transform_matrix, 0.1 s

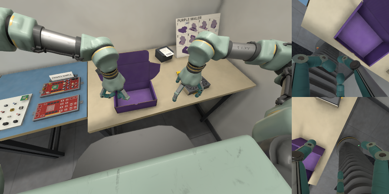R 380 -274 190, 0 0 -100, -100 1 0, 123, tips 0 -76 146, 58 33 147, -57 33 147. L 423 44 188, 0 0 -100, 94 -35 0, 10, tips 0 0 147, 16 -10 109, -17 -9 108. Base. Head -13 55. Camera 96 -18 628, 55 -12 -82, -22 -98 0
right matrix: -0.009 -1.000 -0.002 0.380 -1.000 0.009 -0.004 -0.274 0.004 0.002 -1.000 0.190; gripper: 0.123; thumb: 0.000 -0.076 0.146; index: 0.058 0.033 0.147; middle: -0.057 0.033 0.147
left matrix: 0.350 0.937 -0.001 0.423 0.937 -0.350 -0.002 0.044 -0.003 -0.001 -1.000 0.188; gripper: 0.010; thumb: 0.000 0.000 0.147; index: 0.016 -0.010 0.109; middle: -0.017 -0.009 0.108
base: 0.000 0.000 0.000
head: -0.221 0.964

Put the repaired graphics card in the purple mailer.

right matrix: -0.009 -1.000 -0.001 0.380 -1.000 0.009 -0.004 -0.274 0.004 0.001 -1.000 0.190; gripper: 0.128; thumb: 0.000 -0.083 0.145; index: 0.059 0.034 0.146; middle: -0.058 0.034 0.146
left matrix: 0.351 0.936 -0.003 0.423 0.936 -0.351 -0.002 0.044 -0.003 -0.002 -1.000 0.188; thumb: 0.000 0.000 0.146; index: 0.016 -0.009 0.109; middle: -0.017 -0.010 0.108
head: -0.219 0.963
